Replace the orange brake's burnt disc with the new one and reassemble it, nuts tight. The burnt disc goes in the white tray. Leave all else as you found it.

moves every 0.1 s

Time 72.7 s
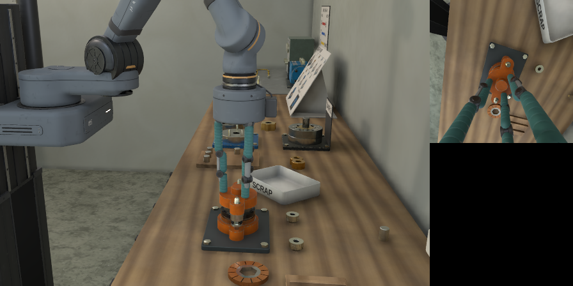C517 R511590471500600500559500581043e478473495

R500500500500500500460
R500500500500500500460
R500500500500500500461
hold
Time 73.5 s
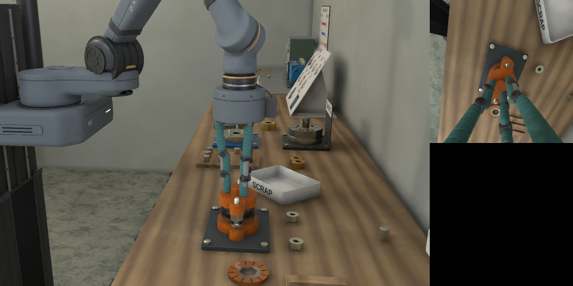C517 R511590472500600500559500581029e478473495

hold
R500489499
R500478499
R499473498
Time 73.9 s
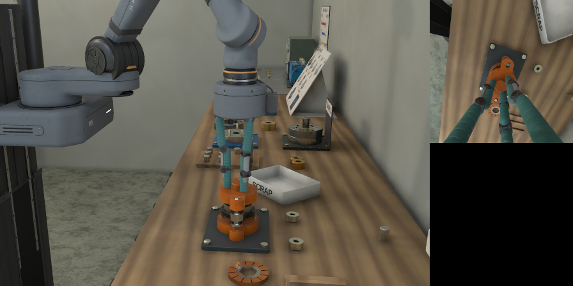C517 R511586471499600500559500581029e476471496

R496474494
R490476482
R482481471
R476489461500500500500
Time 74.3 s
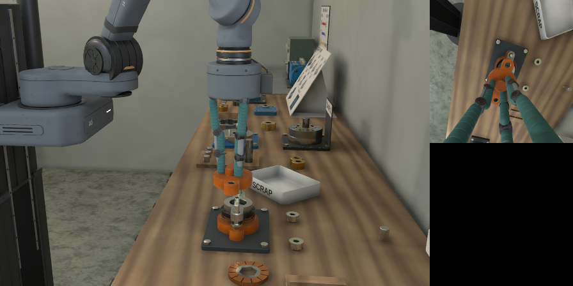C517 R507577464500600500559500581029e470468494

R472496456
R471503454
R472511456
R474519459
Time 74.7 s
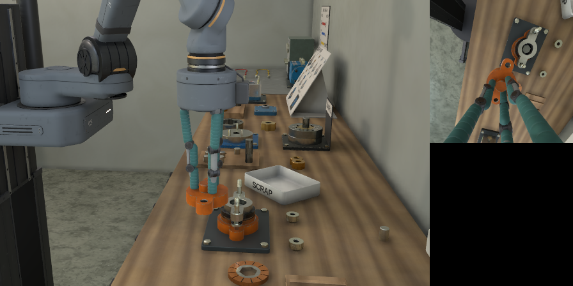C517 R495579445500600500559500581029e465470481

R476527463
R481535471
R487540480
R493536490
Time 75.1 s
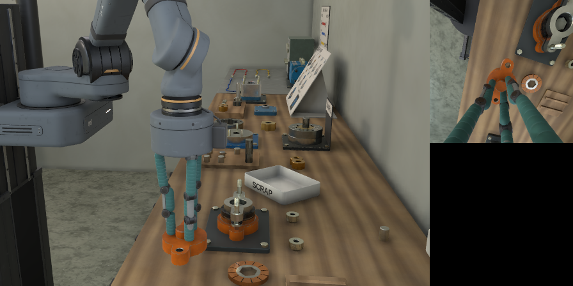C517 R486595431500600500559500581029e465478465

R498528497
R499518501
R500509501
R500502501
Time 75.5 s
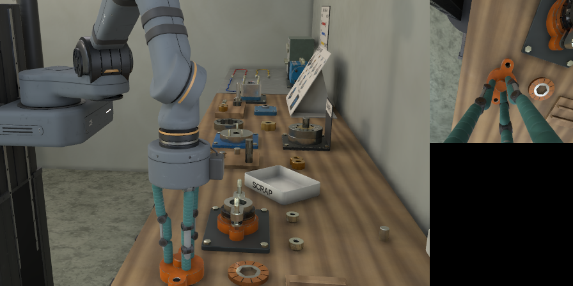C517 R485606430500600500559500581029e467484460

hold
hold
R500501501500500500512
hold
hold
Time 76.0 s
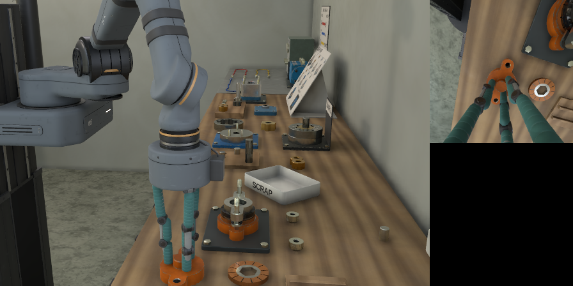C517 R485606430499600500559500581033e468484460

hold
R500500500
hold
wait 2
R500487500
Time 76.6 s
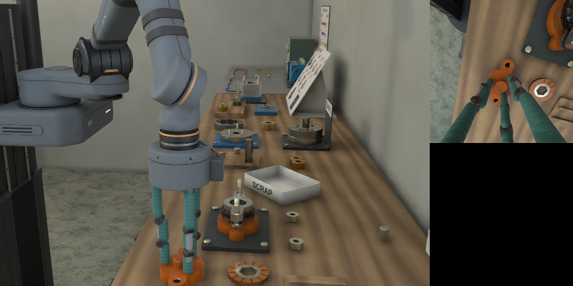C517 R485606430500600500559500581041e468484460

R501473503500500500506
R507463513
R515460524500500500514
R523465535
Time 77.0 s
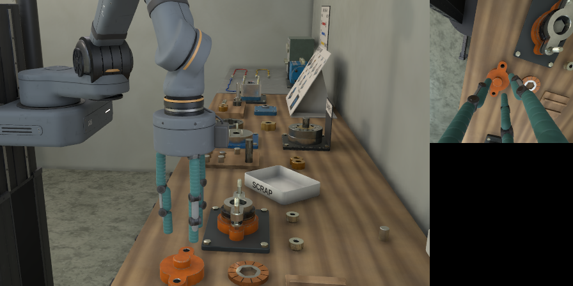C517 R489591435500600500559500581051e465475470

R527474543500500500515
R529482547
R530488548501500501516
R530494548
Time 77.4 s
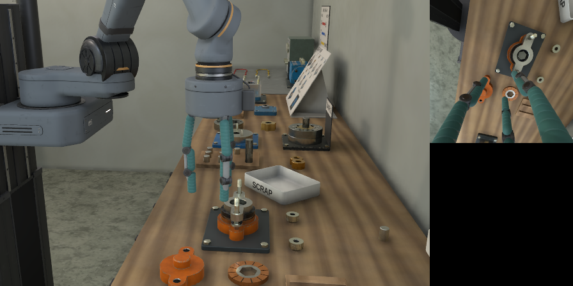C517 R501582455500600499559501581070e469470487

R529499545501500500510
R522506535
R514510523
R507507510
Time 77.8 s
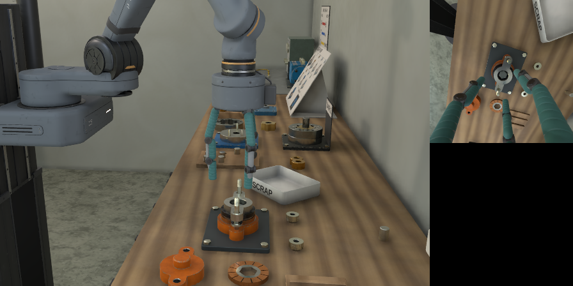C517 R511584471499600500559501580080e475470496

R502502503
R500500500500500499500
hold
hold
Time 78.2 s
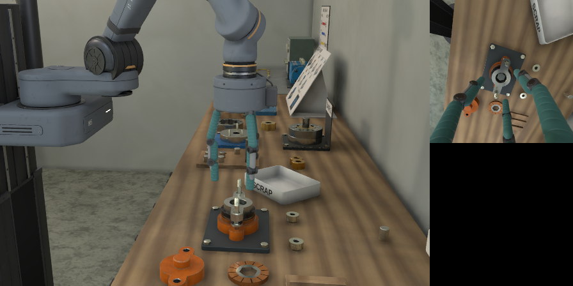C517 R511584472500600500559500581080e475471497

R500510499
R500520498501499500500
R500524499
R500523499
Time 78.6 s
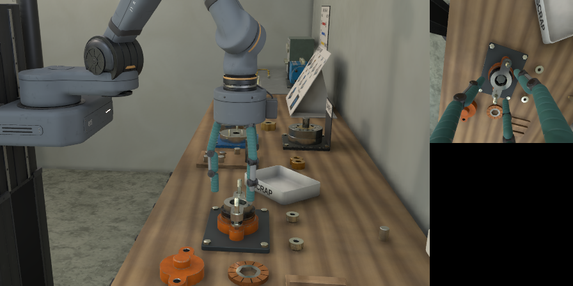C517 R511592471500600501559500581080e479474494

R500519500
R500514501
R500508501
hold
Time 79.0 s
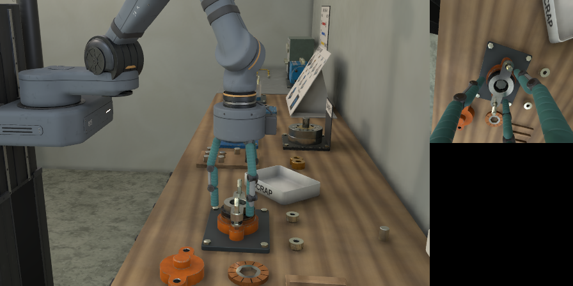C517 R511598472500600501559500581080e482477492

hold
R500499500500500500460
R500500500500500500460
R501500499500500500460
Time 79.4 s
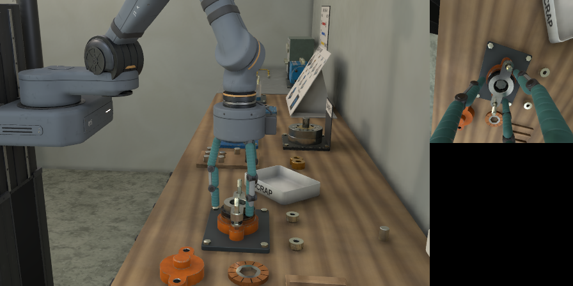C517 R511598472500600501559500581074e482477492

R500500500500500500460
R500500500500500500460
R500500500500500500460
R500500500500500500490
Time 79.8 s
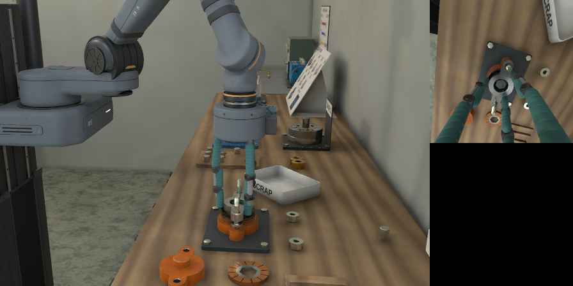C517 R512598471500600501559500581059e482477491

R500500500500500500490
R500500500500500500490
hold
hold
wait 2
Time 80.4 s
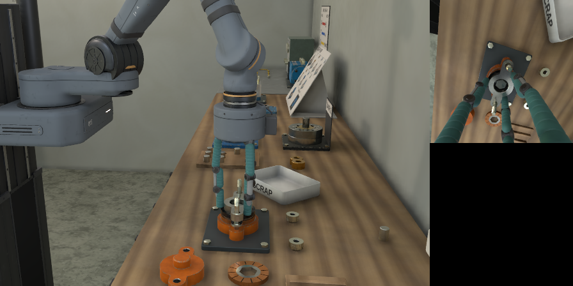C517 R511598471500600501559500581059e482477492

R500488500
R500477500
R500471500
R499470502
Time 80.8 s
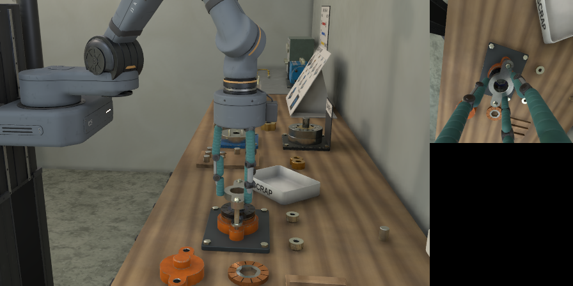C517 R512590472500600501559500581058e478473494

R497474510
R495481522
R491487537
R489492549
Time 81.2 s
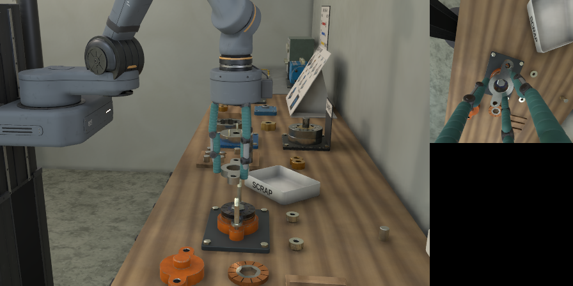C517 R509581481500600501559499581058e472467503

R487500555
R487509554
R488519551
R490528546
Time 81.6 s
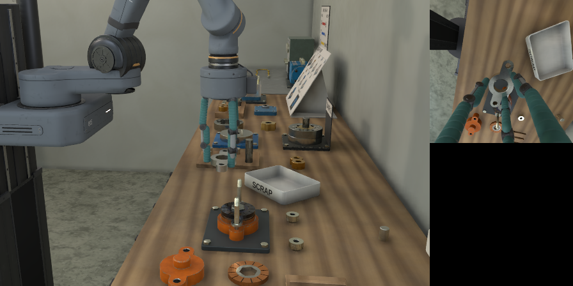C517 R504585504500600500559500581058e470465518

R492538536
R494544525
R497541514
R499533506e525524499
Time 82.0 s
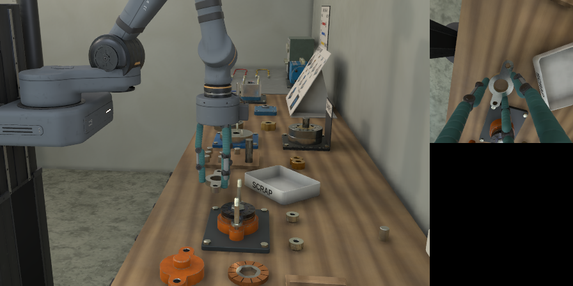C517 R501604516499600500559500581058e484473521

R499522501e514517498
R499512500500500499500e507510498
R499504500e502505500
R500500500
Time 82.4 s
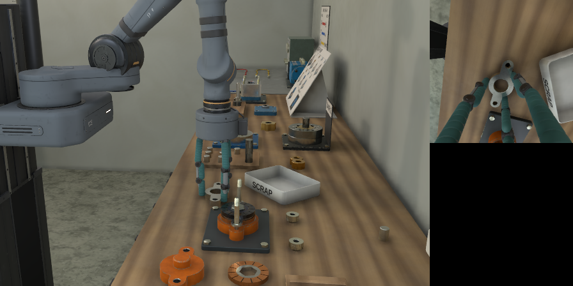C517 R501610517500600500559500581058e488479521

hold
hold
R500501500500500500515
hold
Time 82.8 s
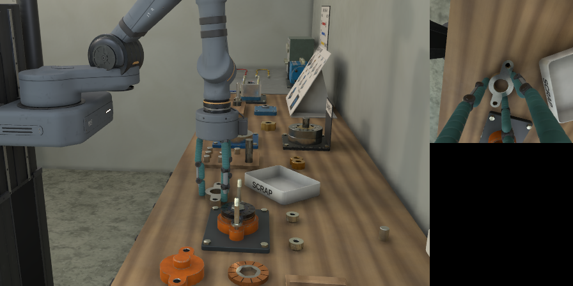C517 R501610517500600500559500581059e488479521

hold
hold
R500500500
hold
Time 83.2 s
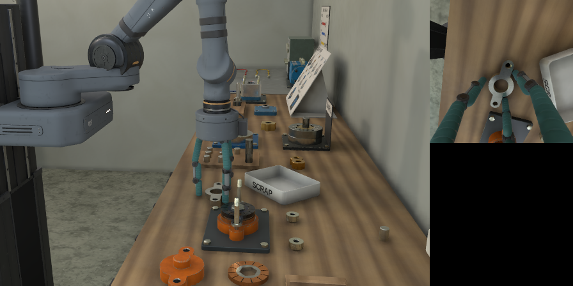C517 R501611517500600500559500581074e488479521

hold
hold
R500486500
R501471498
R502458490
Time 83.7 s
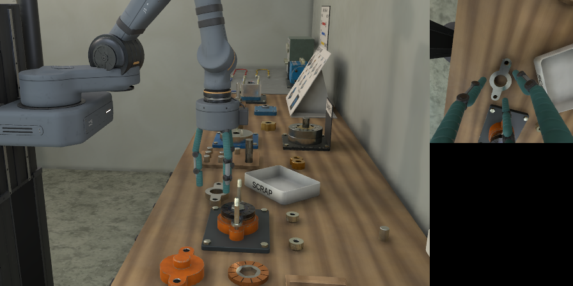C517 R501602516500600500559500581074e483474522

R503452481500500500503
R507455468
R510463456500500501505
R512474448
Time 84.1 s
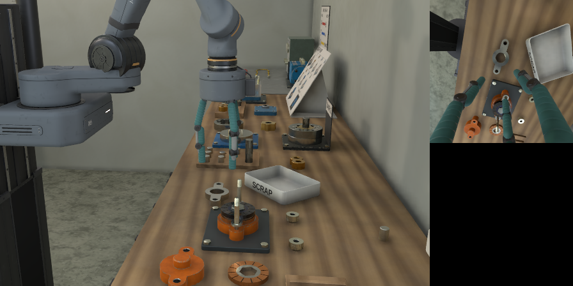C517 R505584501500600500559500581079e470465519

R513483443
R513492442
R513499445500501500503
R510507458
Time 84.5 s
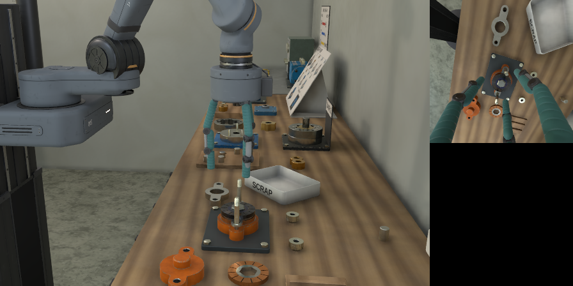C517 R510581477500600501559499581082e473468503

R507511472
R503508487499500499500
hold
hold
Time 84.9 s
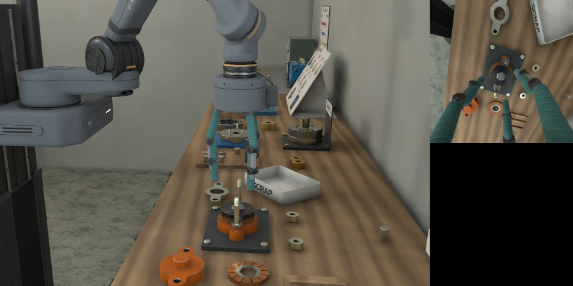C517 R512584472500600501559499581082e476471497

hold
R500512500
R500524500
R501529500
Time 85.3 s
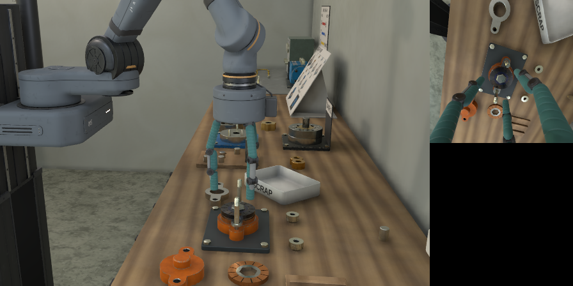C517 R511591472500600501559499581082e478473495

R501529500499500500500
R500524500
R500517500
R500509500
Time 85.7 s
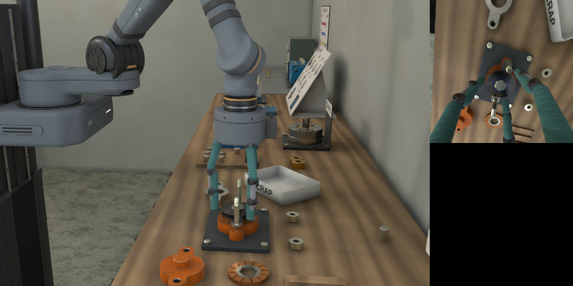C517 R512600472500600500559500581082e483479492

hold
R499500500
R499500500500500500460
R500500500500500500460
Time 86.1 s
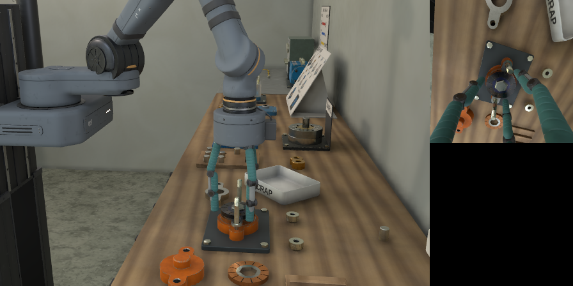C517 R511601472500600500559500581077e483479492

R500500500500500500460
R500500500500500500460
R501500500500500500490
R501500500500500500490
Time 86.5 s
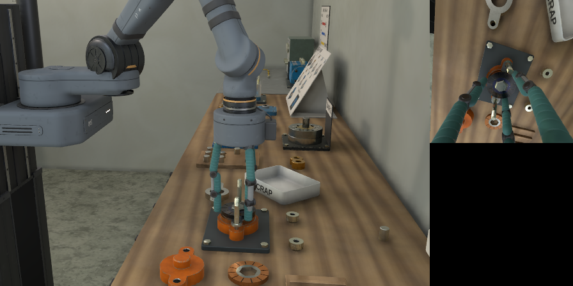C517 R511601472500600500559500581068e483479492

R501500500500500500490
hold
hold
hold
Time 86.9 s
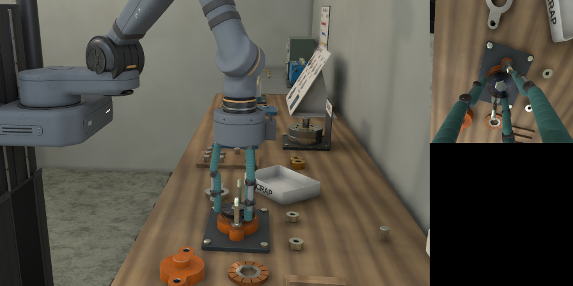C517 R511601472500600500559500581068e483479492

R500489500
R500477500
R500470500
R500469500
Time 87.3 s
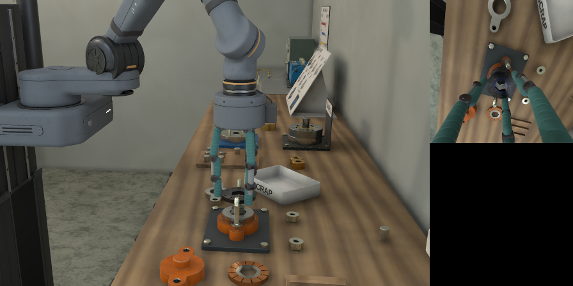C517 R511591472500600500559500581068e479475495

R502474503
R505480509500499500500
R512486522500498500500
R520492535500497500500
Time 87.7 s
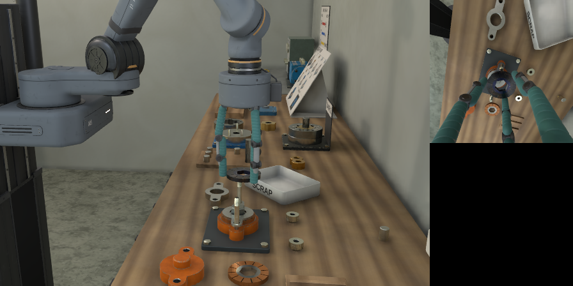C517 R515583478500600500558500582068e476471500

R525498544500497500500
R527502547500497500500
R527505548500496500500
R527507548500496499500
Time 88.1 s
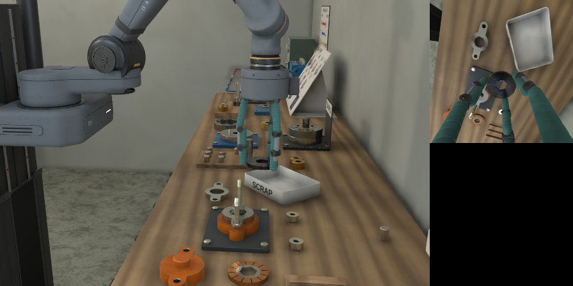C517 R527584499499600499553501585068e483473512

R527509548500497499500
R526511547500497499500
R525515545501496499500
R523517541501497499500
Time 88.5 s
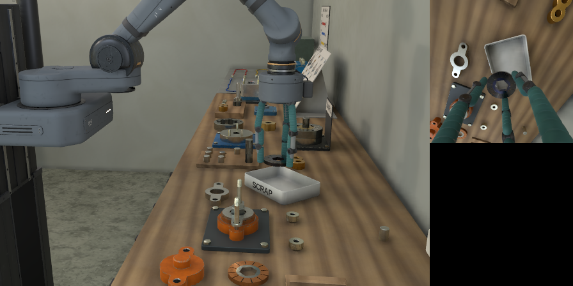C517 R538590519499600499549501587068e492479524

R517518530500498499500
R511517518
R505510508501499499500
hold
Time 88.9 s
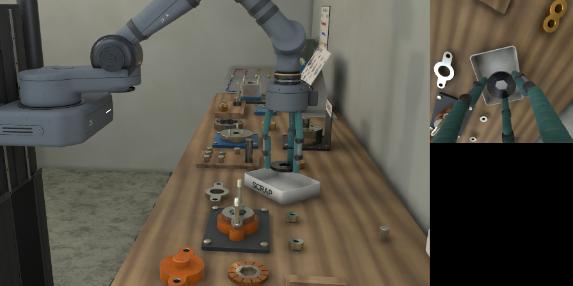C517 R543596527500600499547501588068e497484530

hold
hold
hold
R497510499
